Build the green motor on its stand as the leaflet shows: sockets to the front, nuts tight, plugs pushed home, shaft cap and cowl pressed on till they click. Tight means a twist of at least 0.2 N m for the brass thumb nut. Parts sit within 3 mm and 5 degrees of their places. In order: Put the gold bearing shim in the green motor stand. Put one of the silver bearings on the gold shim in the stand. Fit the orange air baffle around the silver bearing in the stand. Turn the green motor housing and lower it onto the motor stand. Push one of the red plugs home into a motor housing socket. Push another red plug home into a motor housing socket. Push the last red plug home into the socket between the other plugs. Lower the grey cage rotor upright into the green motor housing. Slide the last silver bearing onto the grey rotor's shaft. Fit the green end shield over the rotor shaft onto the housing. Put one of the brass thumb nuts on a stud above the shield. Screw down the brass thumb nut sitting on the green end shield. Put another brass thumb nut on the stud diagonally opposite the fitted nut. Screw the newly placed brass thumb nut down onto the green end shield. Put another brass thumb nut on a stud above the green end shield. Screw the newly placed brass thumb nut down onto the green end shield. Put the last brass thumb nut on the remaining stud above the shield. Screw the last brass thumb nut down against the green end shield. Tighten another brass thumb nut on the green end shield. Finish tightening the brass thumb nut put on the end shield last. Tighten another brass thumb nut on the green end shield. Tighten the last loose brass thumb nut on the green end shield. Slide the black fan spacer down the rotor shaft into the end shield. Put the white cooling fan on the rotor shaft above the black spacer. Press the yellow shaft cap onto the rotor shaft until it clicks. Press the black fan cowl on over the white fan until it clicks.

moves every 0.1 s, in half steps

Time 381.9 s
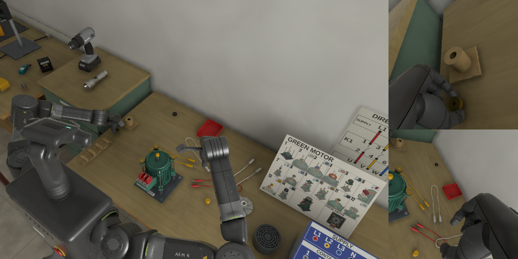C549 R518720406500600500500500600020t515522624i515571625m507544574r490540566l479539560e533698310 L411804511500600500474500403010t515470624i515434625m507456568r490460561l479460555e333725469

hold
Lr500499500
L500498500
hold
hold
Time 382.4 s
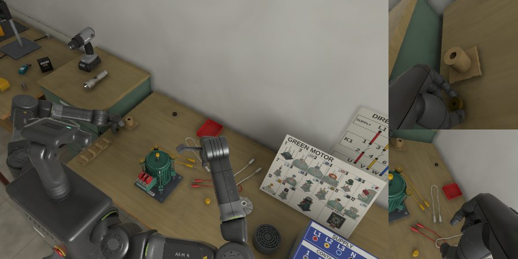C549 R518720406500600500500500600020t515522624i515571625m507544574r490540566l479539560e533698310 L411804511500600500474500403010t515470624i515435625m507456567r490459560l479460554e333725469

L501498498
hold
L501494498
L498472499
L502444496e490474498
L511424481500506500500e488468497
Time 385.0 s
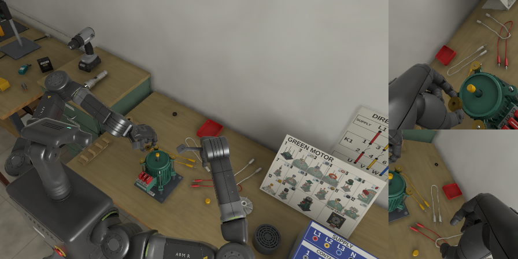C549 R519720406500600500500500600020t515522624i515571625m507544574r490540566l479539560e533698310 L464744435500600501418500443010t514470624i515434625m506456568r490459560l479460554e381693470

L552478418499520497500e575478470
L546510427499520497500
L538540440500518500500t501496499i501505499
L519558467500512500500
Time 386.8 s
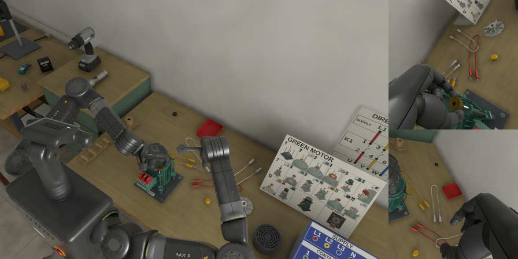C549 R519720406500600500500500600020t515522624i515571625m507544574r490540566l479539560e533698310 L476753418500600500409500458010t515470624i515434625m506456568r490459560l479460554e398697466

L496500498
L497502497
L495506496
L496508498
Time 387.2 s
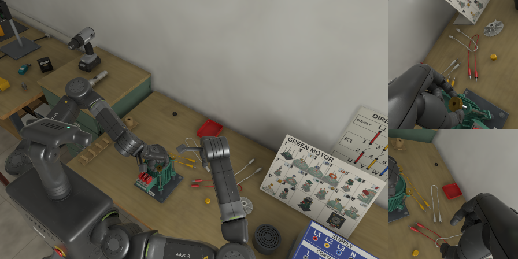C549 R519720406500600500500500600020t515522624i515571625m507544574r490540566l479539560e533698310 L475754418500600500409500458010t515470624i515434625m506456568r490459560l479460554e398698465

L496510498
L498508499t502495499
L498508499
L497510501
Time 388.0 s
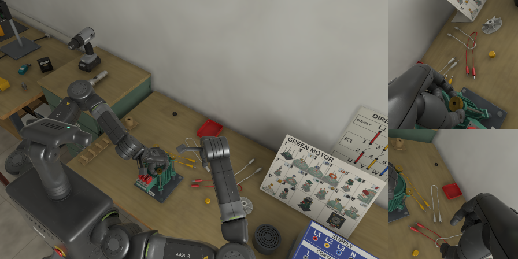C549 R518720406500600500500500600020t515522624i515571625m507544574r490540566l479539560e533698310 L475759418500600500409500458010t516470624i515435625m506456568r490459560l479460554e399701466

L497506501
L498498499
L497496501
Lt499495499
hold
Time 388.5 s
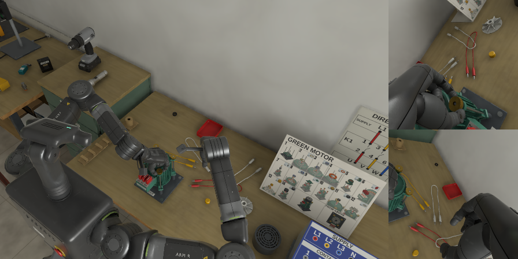C549 R518720406500600500500500600020t515522624i515571625m507544574r490540566l479539560e533698310 L475759418500600500409500458012t516472625i516434625m506456568r490459560l479460554e399701466

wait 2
Lt499496499i500504499
Lt500498500i500502500
Lt500501500i500499500
Lt500501500i500499500
Lt500502500i500498500
Lt500502500i500498500
Lt500503500i500496500
Lt500504500i500498500m500500502r500500502l500500502
Lt499503500m500501503r500501503l500501502
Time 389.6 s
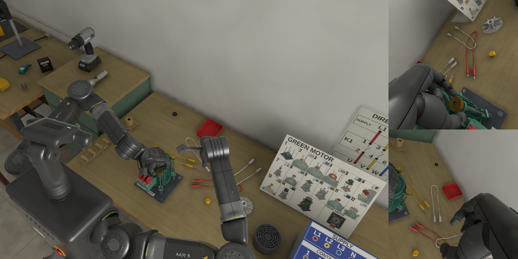C549 R518720406500600500500500600020t515522624i515571625m507544574r490540566l479539560e533698310 L475759418500600500409500458018t516476625i516430625m506456569r490459561l479460555e399701466

Li499499500m500501504r500501504l500501504
Lr500500502
Lm500500502r500500502
Lm500499502r500500502l500500501
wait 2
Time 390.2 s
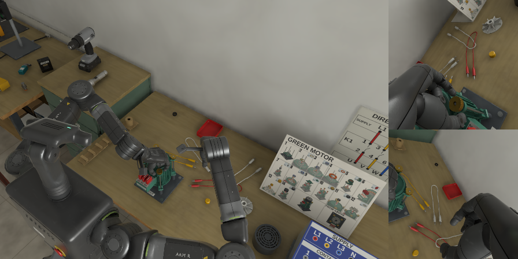C549 R518720406500600500500500600020t515522624i515571625m507544574r490540566l479539560e533698310 L475759418500600500409500458019t515477625i515429625m506457574r491460566l478461559e399701466

Lm500500501
hold
L497498497
hold
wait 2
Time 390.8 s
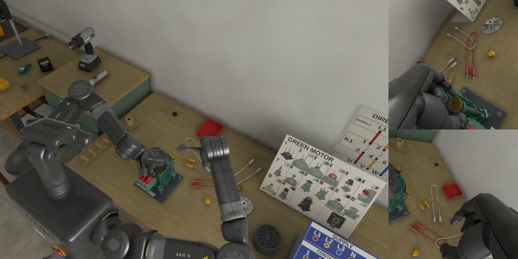C549 R519720406500600500500500600020t515522624i515571625m507544574r490540566l479539560e533698310 L475759417500600500409500458019t515477625i515429625m506457574r491460566l478461559e399701466

L489496519498500499500
L482494531
L479496508
L482498468
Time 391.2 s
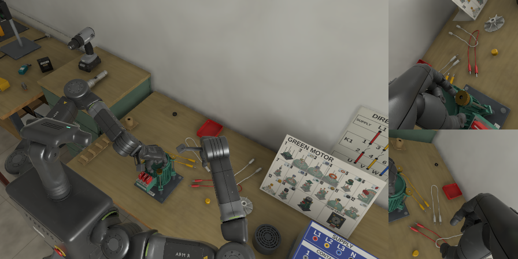C549 R518720407500600500500500600020t515522624i515571625m507544574r490540566l479539560e533698310 L472759420500600499409500458019t515477625i515429625m506457574r491460566l478461559e395701468

L492498446
L495498443i501503500
L479498453i502509500
L463498475i502511499
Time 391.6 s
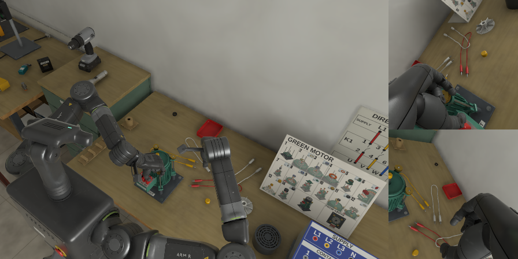C549 R519720406499600500500500600020t515522624i515571625m507544574r490540566l479539560e533698310 L470759410500600500409500458019t515477625i515429626m506457574r491460566l478461559e402701465

L473498512i500504499e479490508
L490498542i500500499e467498514
L499498555i499498500e461506518
L501502555e465508515
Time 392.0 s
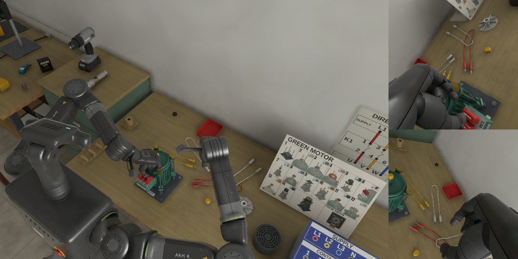C549 R518720406500600501500499600020t515522624i515571625m507544574r490540566l479539560e533698310 L467758416500600500409500458014t515477625i517440623m506457574r491460566l478461559e395700467

L518502548i497487503
L531502527i498485503
L524500491i499494501
L507500461
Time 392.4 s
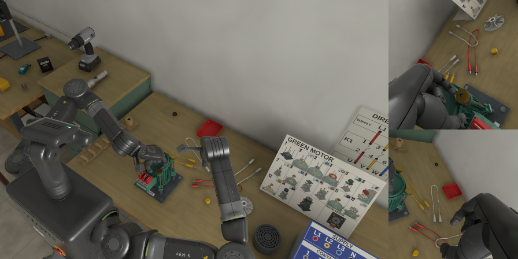C549 R519720406500600500500500600020t515522624i515571625m507544574r490540566l479539560e533698310 L472759420500600499409500458020t515477625i515426626m506456574r491460566l478461559e394701468

L498500446i500501500
L493498448
L478498457i501508499
L465498475i501510499
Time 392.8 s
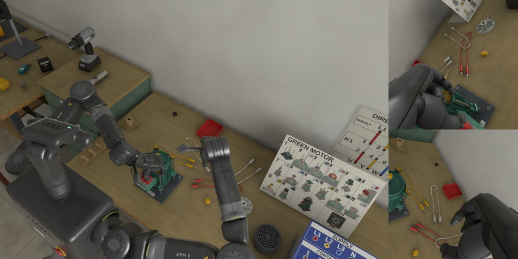C549 R519720406500600500500500600020t515522624i515571625m507544574r490540566l479539560e533698310 L470759410500600500409500458020t515477625i515427626m506457574r491460566l478461559e401701465

L474498510i501507499
L491498540i500502500
L498498552e462500516
L503498556i498493501e462498516
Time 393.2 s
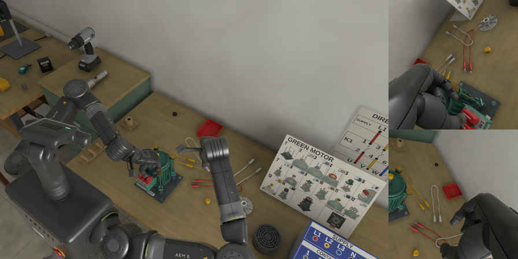C549 R518720406500600501500499600020t515522624i515571625m507544574r490540566l479539560e533697310 L467758416500600500409500459014t515477625i517440623m506457574r491460566l478461559e395701468

L518500548i497487502
L531502529i498485503
L526500492i499493501
L507500461i500497500
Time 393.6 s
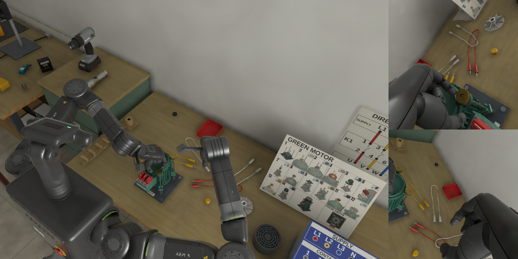C549 R519720406500600500500500600020t515522624i515571625m507544574r490540566l479539560e533698310 L472759419500600499409500458020t515477625i515427626m506456574r491460566l478461559e394701468

L496500446
L493498448i501503500
L480498458i501509500
L465498475i501511499
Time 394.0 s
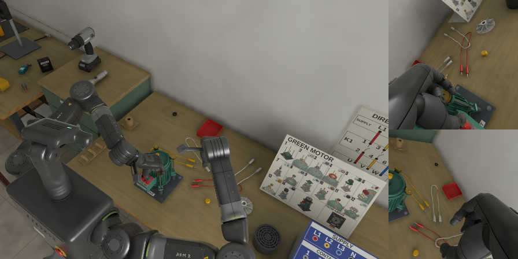C549 R519720406500600500500500600020t515522624i515571625m507544574r490540566l479539560e533698310 L470759410500600500409500458020t515477625i515427626m506457574r491460566l478461559e401701465

L474496510i500505499
L491498540i500501500e467498514
L498500554
L501500555i498493501
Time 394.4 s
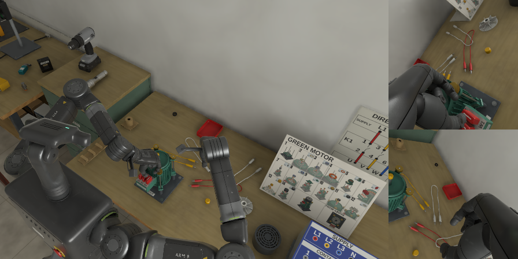C549 R518720406500600500500500600020t515522624i515571625m507544574r490540566l479539560e533697310 L467758416500600500409500459014t515477625i517440624m506457574r491460566l478461559e395700467

L518502548i497487502
L532502530i497485502
L524502491i499493501
L505500460i500498500
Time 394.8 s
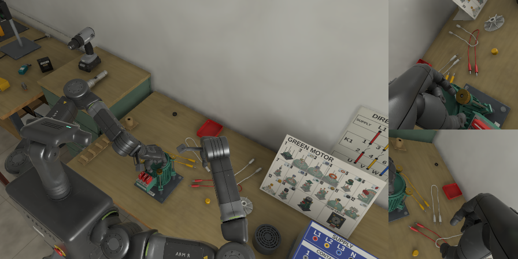C549 R519720406500600500500500600020t515522624i515571625m507544574r490540566l479539560e533698310 L472759419500600499409500458020t515477625i514426626m506456574r491460566l478461559e394702468

L496500446
L493498448i501504500e539488478
L480498458i501509500
L465498475i501511499
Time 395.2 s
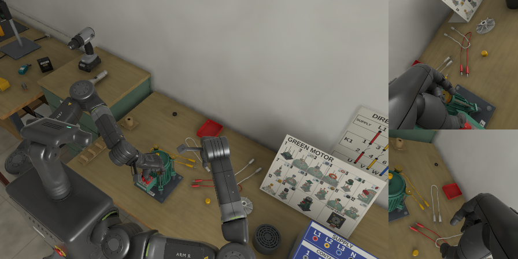C549 R519720406500600500500500600020t515522624i515571625m507544574r490540566l479539560e533697310 L470759410500600500409500458020t515477625i515428626m506457574r491460566l478461559e401700465

L474496510
L491498540i500501500
L498500554i500499500
L501500555i499494501
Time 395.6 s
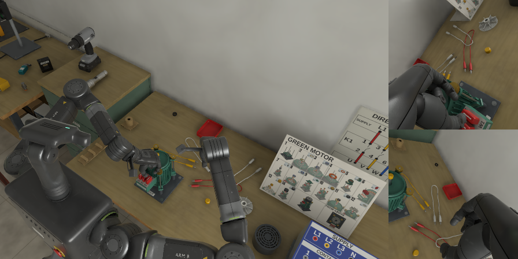C549 R518720406500600500500500600020t515522624i515571625m507544574r490540566l479539560e533697310 L467758417500600500409500458014t515477625i517440623m506457574r491460566l478461559e395701468

L518502548i498488502
L533502528i497486503
L524500491i499493501
L507500461
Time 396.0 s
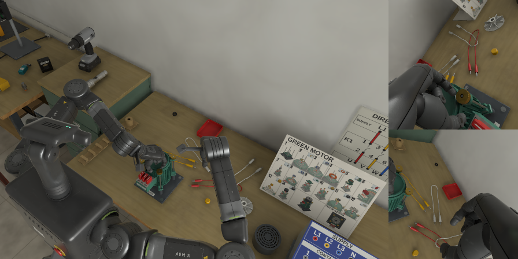C549 R519720406500600500500500600020t515522624i515571625m507544574r490540566l479539560e533697310 L472758419500600499409500458020t515477625i515427626m506456574r491460566l478461559e394702468

L496500446i500499500e540490481
L493498448i500503500
L478498457i501508499
L465498475i501511499
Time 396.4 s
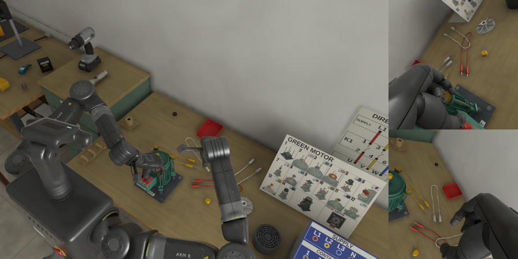C549 R519720406500600500500500600020t515522624i515571625m507544574r490540566l479539560e533697310 L470759410500600500409500458020t515477625i515427626m506457574r491460566l478461559e401700465

L474496510
L491498540i500502500
L498500552i500499500
L501500555
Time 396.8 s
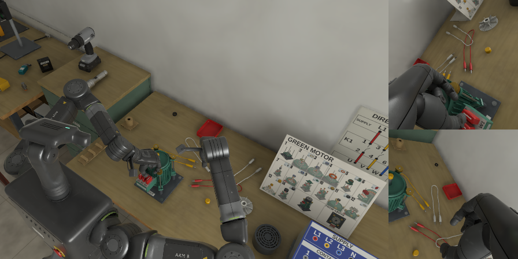C549 R518720406500600501500499600020t515522624i515571625m507544574r490540566l479539560e533697310 L467758417500600500409500458014t515477625i517440623m506457574r491460566l478461559e395701468

L518500548i498488502
L531500527i498486503
L524502491i499495501e528496486
L505500460i499499500e533490484
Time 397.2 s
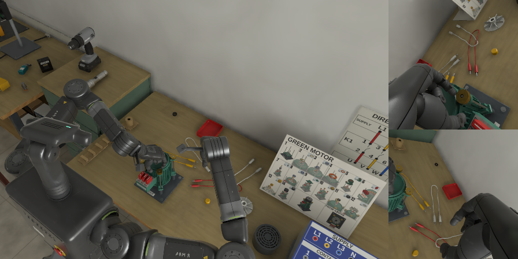C549 R519720406500600500500500600020t515522624i515571625m507544574r490540566l479539560e533697310 L472759420500600500409500458020t515477625i515427626m506457574r491460566l478461559e395702468

L496500446e540490481
L493498447i500503499
L479496455i502509499
L465498475i502511499
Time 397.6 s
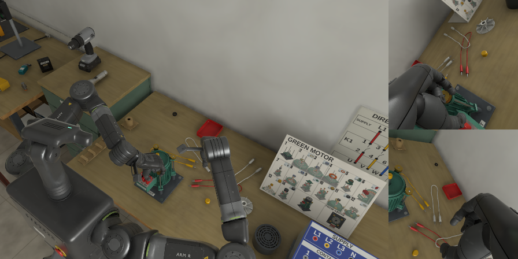C549 R519720406500600500500500600020t515522624i515571625m507544574r490540566l479539560e533698310 L470759410500600500409500458020t515477625i515428625m506457574r491460566l478461559e401700465

L474496510
L491498540i500501500
L498500554
L501500555i498494501
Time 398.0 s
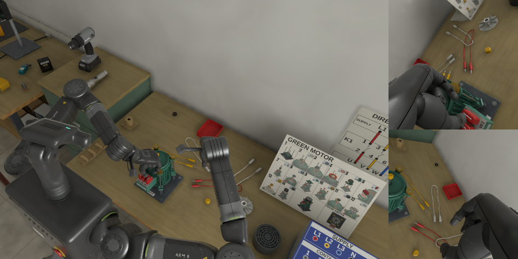C549 R518720406500600500500500600020t515522624i515571625m507544574r490540566l479539560e533698310 L467758417500600500409500458014t515477625i517440623m506457574r491460566l478461559e395701468

L516500547i497488503
L531500527i497486503
L524500491i499495501
L507500461i500498500e533490484
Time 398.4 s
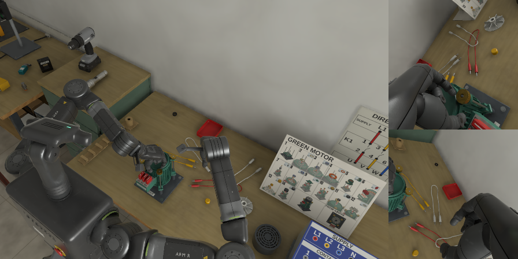C549 R519720406500600500500500600020t515522624i515571625m507544574r490540566l479539560e533698310 L472758419500600499409500458020t515477625i514427626m506456574r491460566l478461559e394702468

L498500446
L497498448i501503499
L495498463i502508499
Li501510499
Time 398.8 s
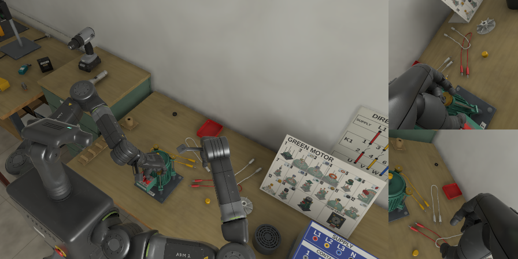C549 R519720406500600500500500600020t515522624i515571625m507544574r490540566l479539560e533698310 L472759411500600500409500458020t515477625i515428625m506457574r491460566l478461559e402700464

Li500504500
Li500501500
hold
hold
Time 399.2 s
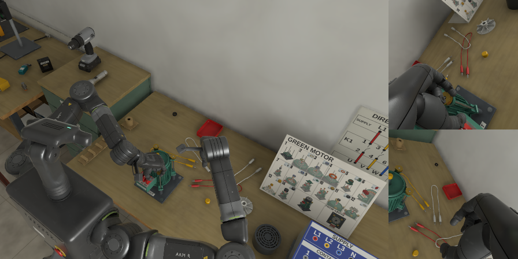C549 R518720406500600500500500600020t515522624i515571625m507544574r490540566l479539560e533698310 L472759411500600500409500458019t515477625i515430625m506457574r491460566l478461559e402700464

L482498492
L467498490
L474496510
L490498537
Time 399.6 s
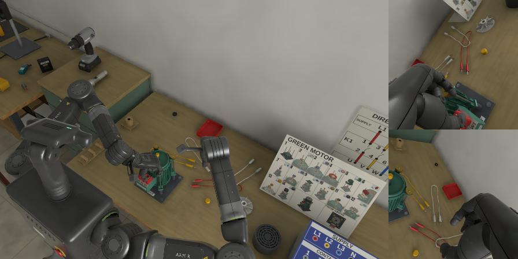C549 R518720406500600500500500600020t515522624i515571625m507544574r490540566l479539560e533698310 L468758412500600500409500458018t515477625i516432625m506457574r491460566l478461559e399700466

L498498552
L500500557i498494501
L515502549i497488502
L533500528i497485503
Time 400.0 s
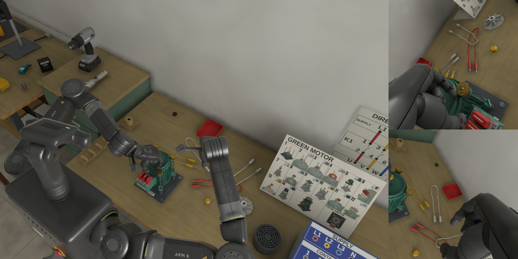C549 R518720406500600500500500600020t515522624i515571625m507544574r490540566l479539560e533698310 L470758421500600499409500458018t515477625i515430625m506456574r491460566l478461559e392702469

L524500491i499494501e525490487
L507500461e534488483
L496500446i500499500
L493498447i500502500
